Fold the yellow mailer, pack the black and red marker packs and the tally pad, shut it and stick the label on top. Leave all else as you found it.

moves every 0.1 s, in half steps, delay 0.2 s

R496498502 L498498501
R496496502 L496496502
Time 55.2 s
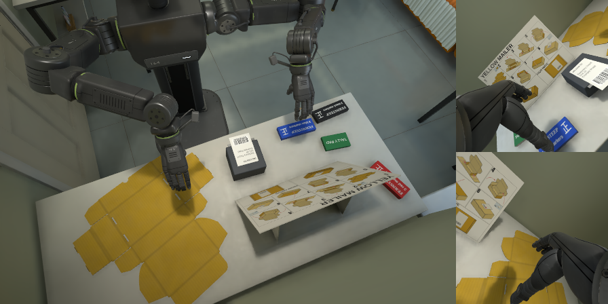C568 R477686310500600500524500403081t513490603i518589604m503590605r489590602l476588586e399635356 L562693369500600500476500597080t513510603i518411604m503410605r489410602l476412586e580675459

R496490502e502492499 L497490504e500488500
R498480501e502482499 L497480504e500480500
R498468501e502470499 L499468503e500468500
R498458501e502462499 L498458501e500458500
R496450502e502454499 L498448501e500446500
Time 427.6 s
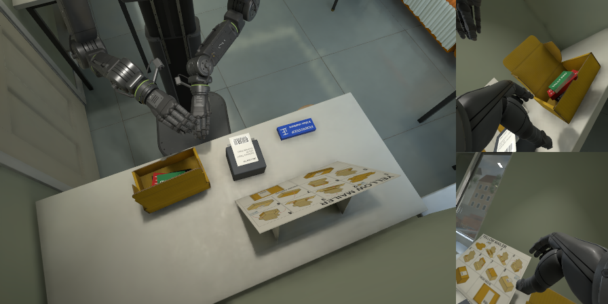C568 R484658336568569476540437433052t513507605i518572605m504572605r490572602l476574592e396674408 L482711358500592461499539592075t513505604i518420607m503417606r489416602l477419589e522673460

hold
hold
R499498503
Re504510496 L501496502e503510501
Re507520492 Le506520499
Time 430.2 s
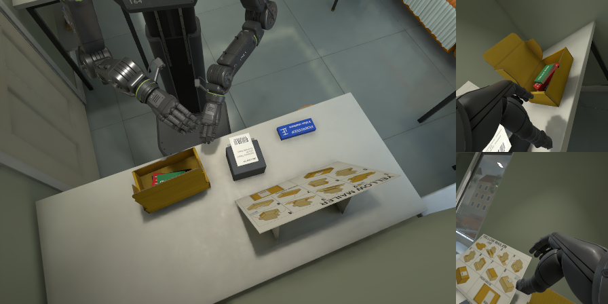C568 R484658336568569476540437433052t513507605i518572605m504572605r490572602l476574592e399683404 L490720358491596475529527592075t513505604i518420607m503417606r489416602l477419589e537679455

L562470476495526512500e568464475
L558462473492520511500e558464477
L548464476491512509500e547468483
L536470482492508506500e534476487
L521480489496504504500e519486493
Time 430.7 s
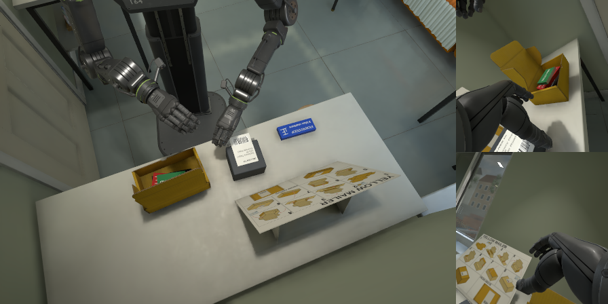C568 R484658336568569476540437433052t513507605i518572605m504572605r490572602l476574592e399683404 L504715353479595476547532583075t513505604i518420607m503417606r489416602l477419589e555670449

Le509494495
hold
hold
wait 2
R477532512500504509500t500497500i500504500m500503500r500503500l500503499e470500515 Lt500503499i500494498m500497499r500497500l499495498
R453568522500508518500i500503500l500502499e449502541 Li500493498m500496499r500496500l499495497
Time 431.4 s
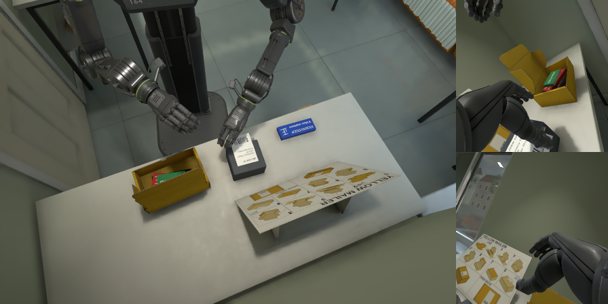C568 R484658336568569476540437433052t513507605i518572605m504572605r490572602l476574592e399683404 L507712351477594474548534581075t513505604i518420607m503417606r489416602l477419589e558668448

R437594530499512525500t500494500i500506500m500506500r500506500l500505498e438504563 L496498502t500505499i500492498m500495500r500495500l499494497
R431598533498514528500t500497500i500502500m500502500r500503500l500502499 Li500493498m500496500
R433600532499514530500t500494500i500506500m500506500r500506500l500505498
R437602530499514530500t500497500i500503500m500503500r500503500l500502499
R436602528499512530500t500493500i500507500m500507500r500506500l500505498
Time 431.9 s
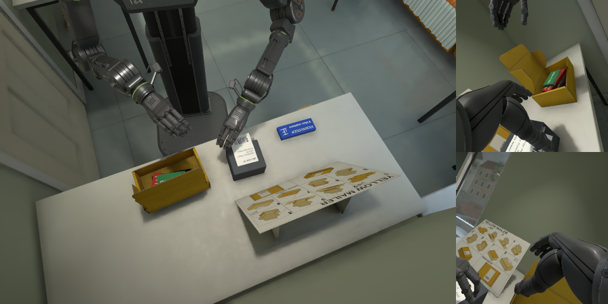C568 R475672339558577472543442431062t513502605i518577605m503577605r490578603l476579590e389684413 L506712351477594474548534581080t513510603i518412605m503411605r489410602l476413587e558668448

R436602528498512528500t500497500i500503500m500503500r500503499l500502499
R434602529498514528500t500494499i500506499m500507500r500507499l500505497
R434602529500514527500t500497500i500503500m500504500r500504500l500503498
R434602529499512525500t500495499i500505499m500505500r500505500l500504498
R433602527499510521500m500503500l501501500
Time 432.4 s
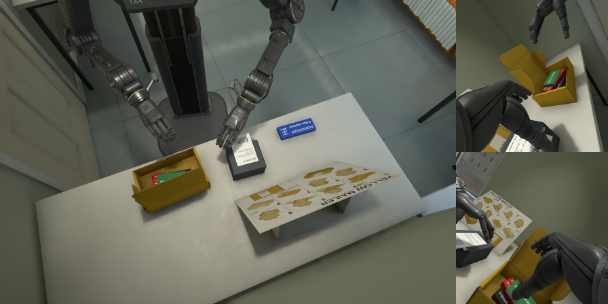C568 R459697346535587466547452426080t512493604i518586605m503586605r490586602l476585587e381682433 L506712351477594474548534581080t513511603i518411604m503410605r489410602l476412586e558668448

R433604527500506513500r500502500l500501500
R435598526l500501500
R454568519
hold
hold
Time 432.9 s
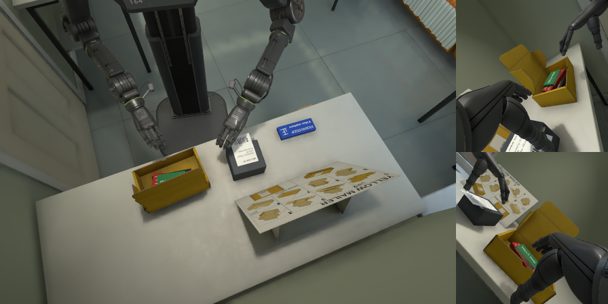C568 R445720352523591464549457424081t512490603i518589604m503589605r490590602l476587586e376678442 L506712351477594474548534581080t513511603i518411604m503410605r489410602l476412586e558668448

hold
hold
hold
hold
R498500501
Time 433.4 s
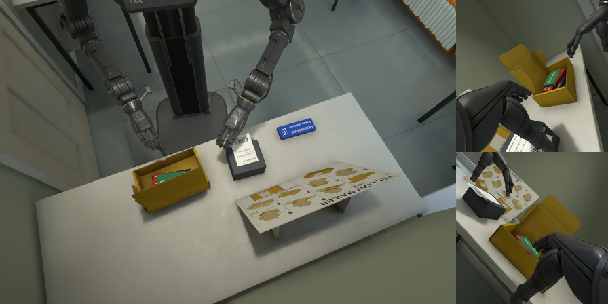C568 R443722352523591464549458424081t512490603i518589604m503589605r490590602l476588586e375678442 L506712351477594474548534581080t513511603i518411604m503410605r489410602l476412586e558668448

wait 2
R519534502500506500500 L506502472497514504500
R537564502500510500500 L518506442495528507500e545462412
R544568498500510500500 L532508417494536510500e535466388
R538548490 L537508409495538512500
R527530486 L532504408493540513500
R520522486 L521500409491542513500
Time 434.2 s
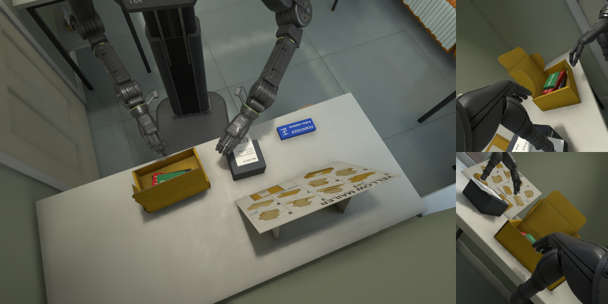C568 R448731352521591463545458421081t512490603i518589604m503590605r490590602l476588586e388681444 L509714341469592477558538572080t513511603i518411604m503410605r489410602l476412586e562664432

R512514492 L500498403491542513500
L476498400494540514500
L448498405496532511500
L425496419498524505500
R498500501 L407496435498512501500
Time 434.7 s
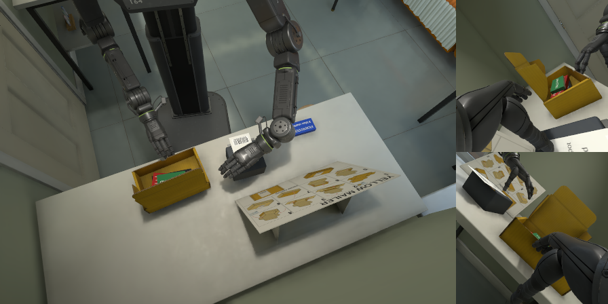C568 R452735349521591463545458421081t512490603i518589604m503589605r490590602l476588586e392683442 L511714322454587483572547551080t513511603i518411604m503410605r489410602l476412586e550666410

L400494449
L426496468
hold
hold
L501498502500500500500
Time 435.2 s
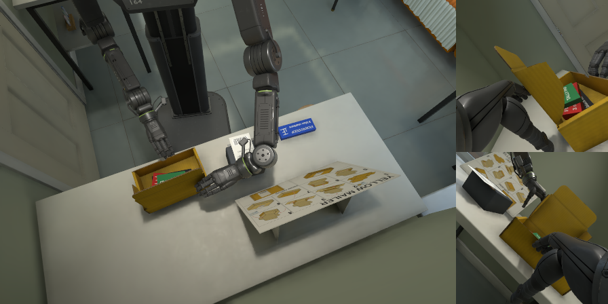C568 R452735349521591463545458421081t512490603i518589604m503590605r490590602l476588586e392683442 L492714308450586488575550543080t513511603i518411604m503410605r489410602l476412586e532662390

hold
hold
L480498510500498500500
L463498519499496498500
L455498536500492496500e528530551
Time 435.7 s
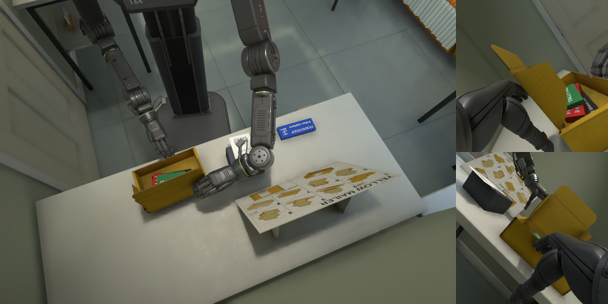C568 R452735349521591463545458421081t512490603i518589604m503590605r490590602l476588586e391683442 L492713307450586488575550543080t513511603i518411604m503410605r489410602l476412586e532662389

L463502550498490492500
L469508558498488492500
L472514559498486492500
L473520558499484489500
L473524554501482488500i503502501
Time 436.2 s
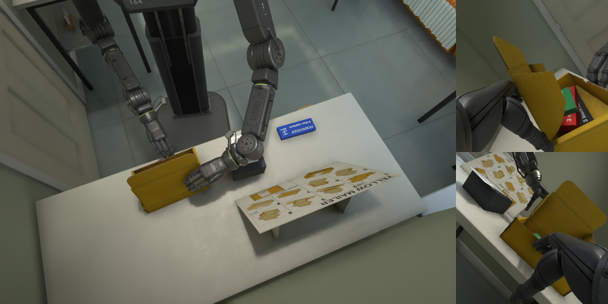C568 R452735349521591463545458421081t512490603i518589604m503589606r489589603l476588586e391683442 L484714316455588483574547548080t513511603i516410604m503410605r489410602l476412586e539669403

Rr500502499 L481520539500488491500
Rm500502499
Rr500503499 Li504503501
hold
Li505503501
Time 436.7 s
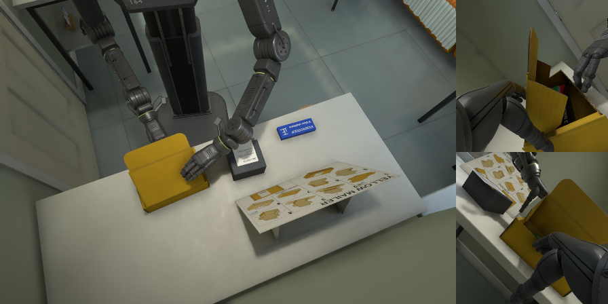C568 R452735349521591463545458421081t512490603i518589604m503588605r489589602l476588586e392683442 L481718324462590479572543555080t513511603i516410604m503410605r489410602l476412586e543671410

Rm501503500
Rr500503499 L499500503
Rr500504499 Li503503501
R498498501
R470498520
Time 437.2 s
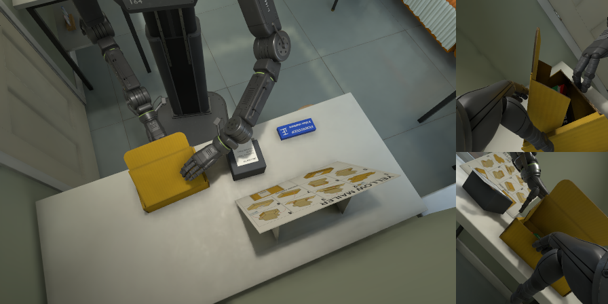C568 R452735349521591463544458421081t512490603i518589604m503589605r490589602l476588586e392683442 L480718324462590479572543555080t513511603i518411604m503410605r489410602l476412586e543671410

R430498544
R400496564m500502500
R389490569m499499500r500499501 L497502504501500497500i501503501
R417490553r500498501 L492510511502496495500
R455492530 L487520522502490490500i500505501
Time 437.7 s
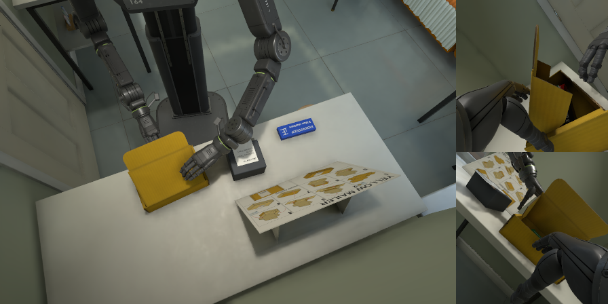C568 R440735357521591463545458421081t512490603i518589604m504592605r490593601l476588586e379677450 L481718324462590479572543555080t513511603i520411604m503410605r489410602l476412586e543671410

R485498510500502500500m500499500r500498500 L484530530505488484500i500506502
Rr500499500 L482536531509486478500i499507502
L485538528513486473500i499508502
R500496500 L486540521515484472500i499509502
R496464497 L491532513513488478500i499509502
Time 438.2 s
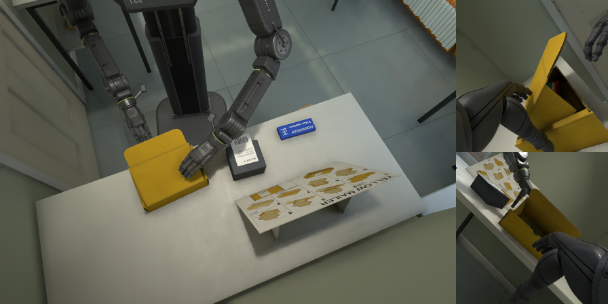C568 R432734362521591463544458421081t512490603i518589604m503590605r490590602l476588586e375674453 L478722328471593480571536561080t513511603i519412604m503410605r489410602l476412586e544672412

R497422490 Li499509502
R516408465501498502500 L503506505504498494500i499509502
R541422435504498504500 L502508504i499510502
R565444411507496505500 Li500510502m501502501
R576458403509496504500 L503508501m501503501
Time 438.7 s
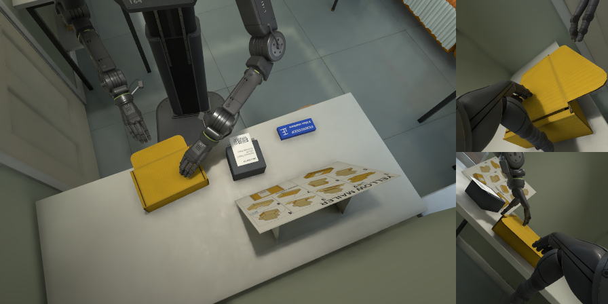C568 R432724360521591463544458421081t512490603i518589604m503590605r490590602l476588586e372672452 L477727331484598484570522568080t513511603i517415605m503409605r489410602l476412586e540674413

R586474405509494504500
R590488412506492504500
R571496437505494502500 Lm501503501
R540500469503496501500
hold
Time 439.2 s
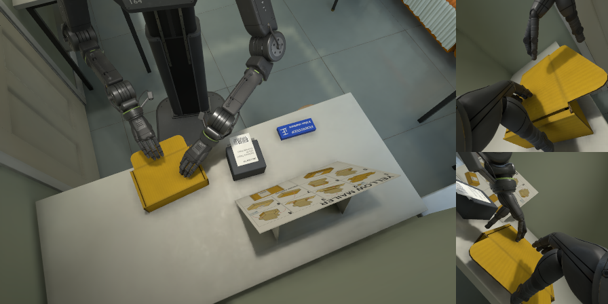C568 R450716338518594470549465420081t512490603i518589604m503590605r490590602l476588586e383683425 L477727331484597484570522568080t513511603i518415605m503409605r489410602l476412586e540674413

Lm500504501
hold
Li499509502
hold
Lm501505501
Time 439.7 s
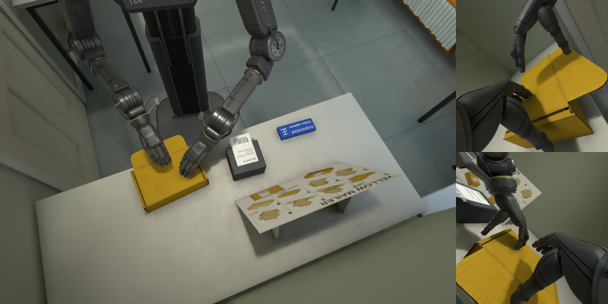C568 R453716336519594471550466421081t512490603i518589604m503590605r490590602l476588586e385683423 L477727331484597484570522568080t513511603i518415605m503409605r489410602l476412586e540674413

R500500500
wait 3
R495506503507496505500 L504492503m501505502
R491512505513492509500 L504474500m501506502
R498522505518494513500 L512466480505504497500m501505501
R507530505518496513500 L520466456507510501500i500505501m500499499
R516534505520498512500 L532476426512518501500i501494499m499496499
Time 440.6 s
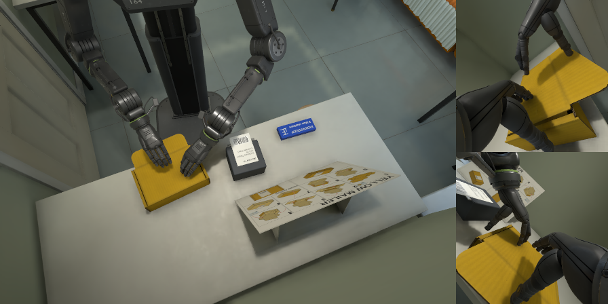C568 R452718336515596478554473420081t512490603i518589604m503590605r490590602l476588586e383683420 L477724330485598486570521568079t513511603i517423607m504415607r489410602l476412586e541673412

R518536504517500512500 L542486405514522502500i501489498m499496499
R516530505504500503500t501499500 L542504402513524498500i501489497
R510526506487500491500 L535518415508520498500i500494498
R504522507473500482500t503501500 L519534453503514496500i500497499
R503520505469500478500t505503502 L505542488
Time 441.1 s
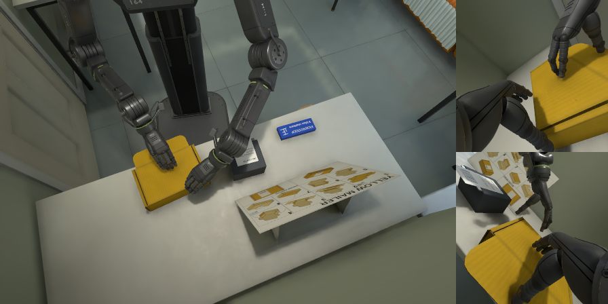C568 R455724337509599486556483419081t510487602i518589604m503590605r490590602l476588586e387683416 L485722314484599496579515559080t513511603i518413605m503411605r489410602l476412586e538665396

R503520501469500478500t506506503 L496542511
R504520498471500479500t506508503 L495534516
R498512505488500490500t507508503 L496522511
R491504518504502504500t506507503
R488502529508502507500t507506503
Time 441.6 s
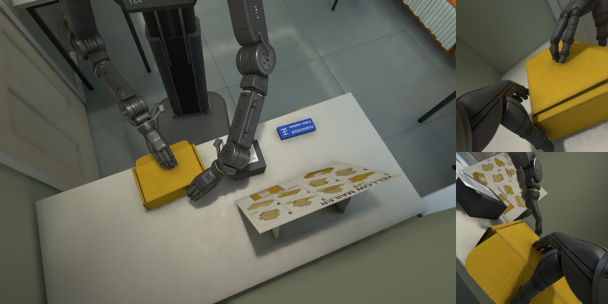C568 R456727337523591466552459425081t510488602i518589604m503591605r490590602l476588586e386684425 L485730311485599498582514556080t513511603i518411604m503411605r489410602l476412586e529664390

R485504532500502500500m500498501
R487512527486500489500t504503501 Lt500499500
R489518519475500481500t503501500m500497501
R493516513477500485500t501499500m500497501
R495512507487500491500t500497499m500496501
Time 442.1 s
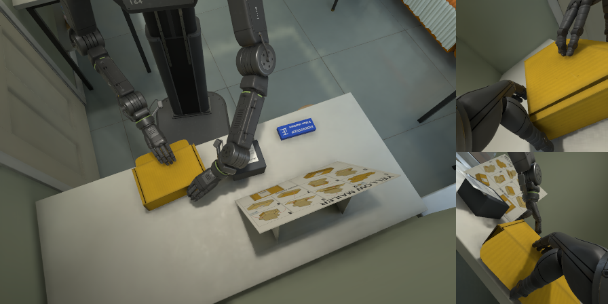C568 R454728341523591466551458425081t516495605i518590604m503592605r490590602l476588586e385683429 L485731311485599498582514556080t513510603i518411604m503411605r489410602l476412586e529664390

Rt498497499
Rt497497499
Rt497498499
Rm500497500
Rt499499500
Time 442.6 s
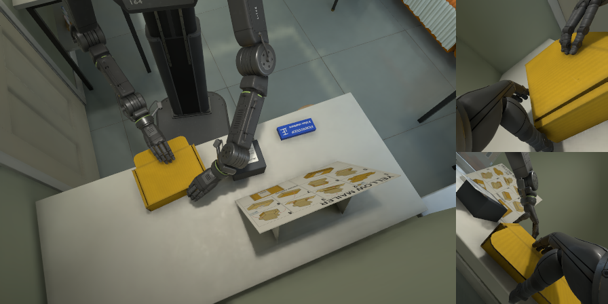C568 R453730342528586458549450429081t514490603i518590604m503590606r490590602l476588586e385683433 L485731311485599498582514556080t512510603i518411604m503411605r489410602l476412586e529664390

Rm500497500
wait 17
Rm500498500
hold
hold
hold
hold
hold
Rm500498501
hold
hold
hold
R501500502
Rm500498500
hold
hold
hold
hold
hold
Rm500499501
hold
hold
hold
hold
Rm500498500
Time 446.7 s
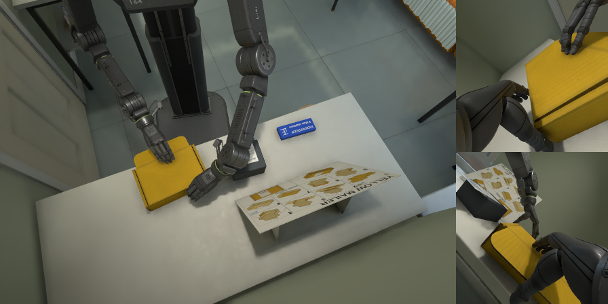C568 R453730342528586458549450429081t513489603i518590604m503590605r490590602l476588586e385683433 L485731311485599498582514556080t512510603i518411604m503411605r489410602l476412586e529664390

hold
hold
hold
Rm500499500
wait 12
R504490503499500498500 L505498506
R507482505496500497500 L512498510
R510476506494500496500 L512498510
R510476506494500496500m501499500
R513478495493500495500
R514480484492500493500
R519478470493500495500
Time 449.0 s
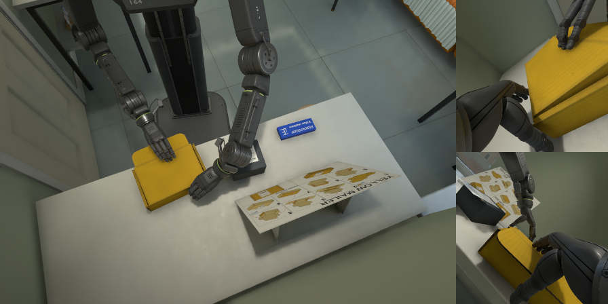C568 R455726343530584456548446430081t513489603i518590604m503589605r490590602l476588586e386683435 L487731313485599498582514556080t512510603i518411604m503411605r489410602l476412586e530665391

R520474465
R522470460
R523470457m499500500
R524472454t499503501m499500500 L496500506i503501500
R524478454t499504501 Li505501501
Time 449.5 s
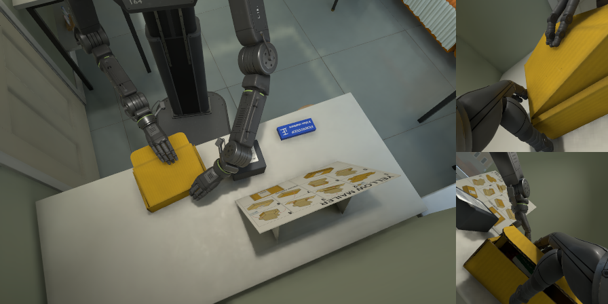C568 R458721337532582453546443432081t513487602i518590604m504589605r490590602l476588586e388684431 L487731312485599497581514556080t512510603i514411604m503411605r489410602l476412586e530664391

R517488467t499505502i500498501
Ri500496502 Li507500501
Rt500506502i500494502 Li508502501
Rt500507502 Li509502501
Rt500508502i500494502 Li510502501
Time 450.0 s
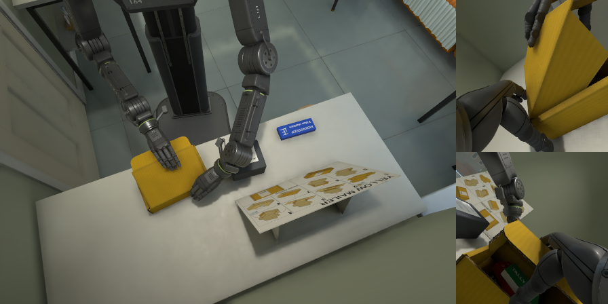C568 R462716330533581452545441433081t513486602i518593603m503589605r490590602l476588586e391685424 L487731312485599497581514557080t512510603i512410603m502410605r489410602l476412586e530664391

Ri500495502l500499501 Li510501501
R502508495i500495502 Li511501501
Li511502501
Rt499503501i500493502l501500500
Rt499503501 Li511503501
Ri500493502 Li511504501
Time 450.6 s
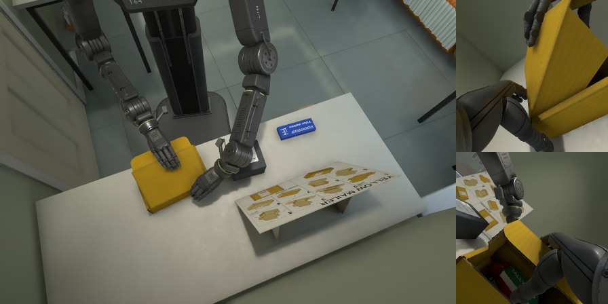C568 R462716330533581452545441433081t513491603i518590604m503589605r490590602l476588586e391685424 L488731312485599498580514558080t512510603i514411604m503411605r489410602l476412586e530664391

Rt499505501 Li511505502
Li511507502
Rt499503500i500496501l500499500 Li511508502
Ri500495501 Li512508502
Ri500493502l499499501 Li511509502
Ri499491503l499501500
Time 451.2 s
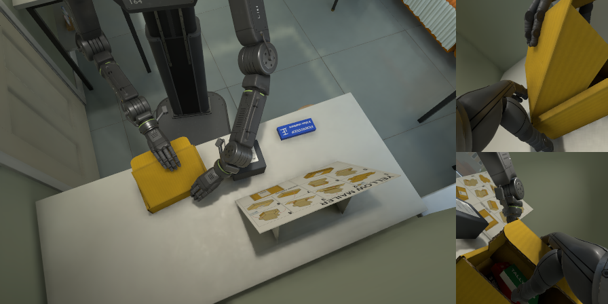C568 R462716330533581451545441433081t513494603i518588604m503589605r490590602l477587586e391685424 L488731312485599497580514558080t512510603i516414605m503411605r489410602l476412586e530664391

Ri499489503l499501500 Li510510502
Li509510502
Rl501499501 Li509511502
Ri500489502
Rt498502501i500489503
R507512487511500508500 L497502508500506500500
R513516478521498514500t498504501i500487503m500496500r500498500l500497502 L504502503500504500500i508509502
R517520471528498520500t498505501i500487503m500499500r500499500l500498501 L505502502
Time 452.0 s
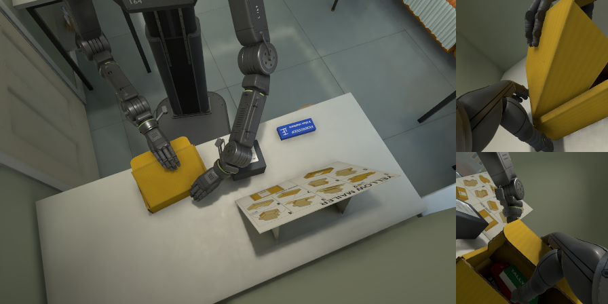C568 R462715330534581451545441433081t513491603i517587605m503589605r490590602l477588586e391685424 L487730311485599497580514558080t512510603i518417606m503411605r489410602l476412586e530664391

R517526471529498521500t498506501i500486503m500496500r500497500l500496502
R515530477528500520500i500485503m500499500r500498500
R511532486525500519500t498504501i500483504m500495500r500496500l500494503 Li511509502
R508536489524500517500t497505502i500481505m501494501
R507538492523500515500i500482505m501496502r500499500l501496502 Li513510502
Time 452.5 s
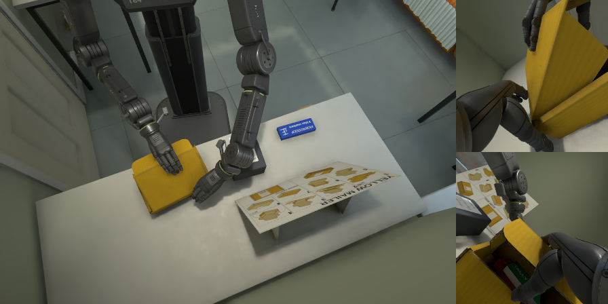C568 R463715327527588462551453428081t514494603i517590604m503589604r490588602l476587586e391684416 L489730310485599497579514560080t512510603i514415605m503411605r489410602l476412586e529663390

R506536495523502515500t498511503i500486504r500497501 L491504513
R505534497523502515500t499521503m500492501l500498501 Li517511503
R504534498523502515500t500534502i500478506m500488502r500494502 Li518511503
R503534501523500515500t501545497i500471506m501483502r500492502l500497501 Li519512503
R503536501526500516500t501543494i500469506m501482502 Li520512503
